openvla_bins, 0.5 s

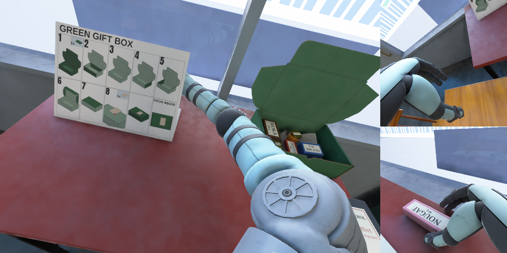R -204 -173 771, -83 46 32, -13 -71 69, 51, tips 12 8 105, 18 72 105, 4 71 105. L -519 139 4, -17 69 70, 39 70 -60, 53, tips 13 -7 104, 18 -72 105, 3 -72 105. Base. Head -45 35. Camera 1271, 17 -70 -70

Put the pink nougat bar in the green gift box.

128 128 128 128 128 128 127 128 132 128 128 123 128 128 123 128 128 128 128 128 128 128 166 128 128 128 128 128 128 128 128 128 128 128 128 128 128
